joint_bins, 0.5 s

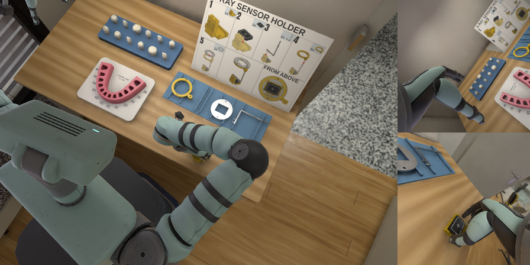R joints 119 37 -108 123 -127 114 -38, 401 -120 22, 0 -1 -100, 29 -96 1, 32, tips 13 9 105, 13 69 106, 5 36 62. L joints -6 100 71 110 144 -124 72, 385 408 349, 0 0 -100, -100 0 0, 81, tips 13 10 103, 18 -89 104, 3 -90 105. Torso joints 151. Base. Camera 228 -260 961, 24 20 -95, 65 -76 0

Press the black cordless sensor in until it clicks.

130 129 129 129 130 129 127 81 128 132 128 128 124 128 128 128 128 128 128 128 128 128 128 128 255 128 128 128 128 128 128 128 128 128 128 128 128 128
